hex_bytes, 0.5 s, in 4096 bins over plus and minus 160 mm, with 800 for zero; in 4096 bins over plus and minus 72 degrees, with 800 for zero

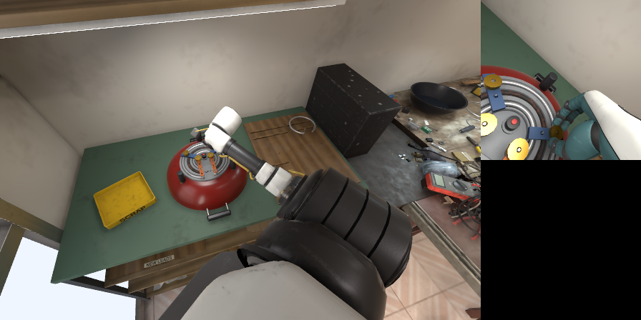R -92 600 570, 1 100 0, -39 0 92, 16, tips 16 31 124, 24 62 125, 6 63 125, -9 40 57, -22 41 51. Base. Head -51 51. Camera 732, 0 78 63, 100 0 0

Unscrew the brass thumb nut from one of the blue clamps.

8047FB7FF8028042B9FB07F37FB80B8008008008008008007F88207EA7FD8087F4800800800800800
